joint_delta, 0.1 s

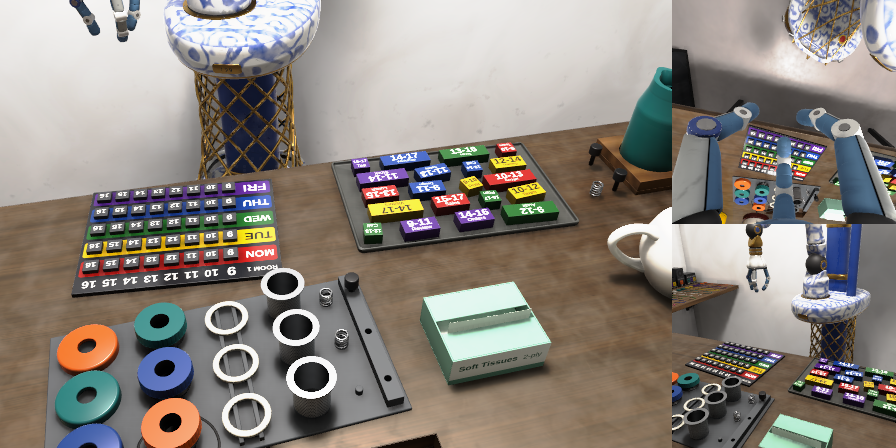R joints 9 3 -10 123 1 54 -110, 380 -111 226, 0 0 -100, 0 100 0, 45, tips 0 -41 149, 22 13 148, -22 13 148. Torso joints 495. Base. Camera 1415 302 706, -75 -2 -66, -4 100 1

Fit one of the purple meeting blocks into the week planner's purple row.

R500500500500500500500494t500505498i498499499m502499499
